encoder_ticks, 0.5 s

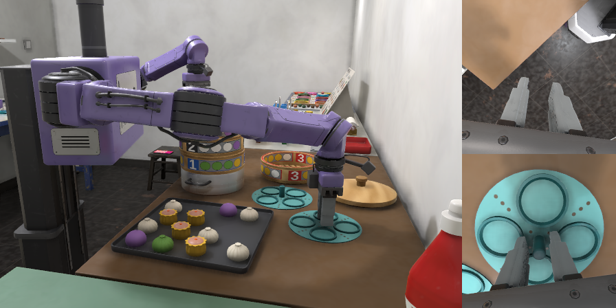R joints 89 26 77 61 -56 -93 -115, 629 -184 913, 0 0 -100, -4 -100 0, 30. L joints 115 114 91 137 41 148 -102, 277 418 1092, 0 0 -100, -92 -40 0, 29. Torso joints 786. Base. Camera 396 -1025 1303, 1 96 -27, 100 -1 0
3060,2344,2925,2746,1405,993,736,30,3351,3344,3082,3607,2510,3735,891,29,786,0,0,2048

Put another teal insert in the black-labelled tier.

3060,2345,2924,2746,1405,993,737,24,3351,3344,3082,3608,2510,3735,890,29,786,0,0,2048
